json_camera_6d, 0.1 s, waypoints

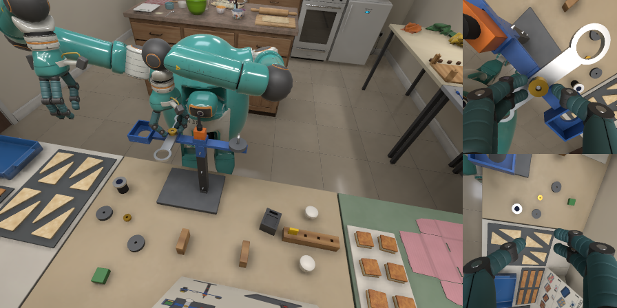R -424 -119 605, -2 82 57, 9 57 -82, 38, tips 0 -28 145, 12 27 147, -12 27 147. L -188 -76 720, -5 69 72, -79 42 -45, 32, tips 0 25 145, 12 -24 147, -12 -24 146. Base. Camera 805, 4 -68 -73
{"right": {"position": [-0.424, -0.119, 0.605], "rotation": [0.996, -0.035, 0.083, 0.088, 0.565, -0.820], "gripper": 0.038, "thumb": [0.000, -0.028, 0.145], "index": [0.012, 0.027, 0.147], "middle": [-0.012, 0.027, 0.147]}, "left": {"position": [-0.188, -0.076, 0.720], "rotation": [0.616, 0.591, -0.520, -0.786, 0.420, -0.454], "gripper": 0.032, "thumb": [0.000, 0.025, 0.145], "index": [0.012, -0.024, 0.147], "middle": [-0.012, -0.024, 0.146]}, "base": [0.000, 0.000, 0.000]}

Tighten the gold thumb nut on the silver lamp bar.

{"right": {"position": [-0.425, -0.119, 0.605], "rotation": [0.995, -0.036, 0.097, 0.101, 0.566, -0.818], "gripper": 0.039, "thumb": [0.000, -0.028, 0.146], "index": [0.012, 0.027, 0.147], "middle": [-0.012, 0.027, 0.146]}, "left": {"position": [-0.186, -0.076, 0.720], "rotation": [0.817, 0.443, -0.369, -0.575, 0.576, -0.582], "gripper": 0.032, "thumb": [0.000, 0.025, 0.145], "index": [0.012, -0.025, 0.146], "middle": [-0.012, -0.024, 0.146]}, "base": [0.000, 0.000, 0.000]}
